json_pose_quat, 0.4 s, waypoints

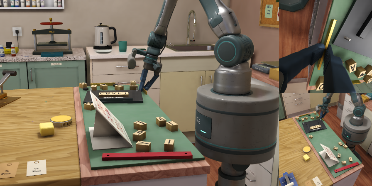R 312 -361 21, 28 -3 -96, 96 -9 28, 5. Base. Camera 817 1267 429, -28 -93 -24, -96 29 0
{"arm": {"position": [0.312, -0.361, 0.021], "rotation": [0.104, 0.732, 0.667, 0.095], "gripper": 0.005}, "base": [0.000, 0.000, 0.000]}

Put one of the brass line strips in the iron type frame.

{"arm": {"position": [0.314, -0.359, 0.053], "rotation": [0.101, 0.726, 0.673, 0.095], "gripper": 0.000}}
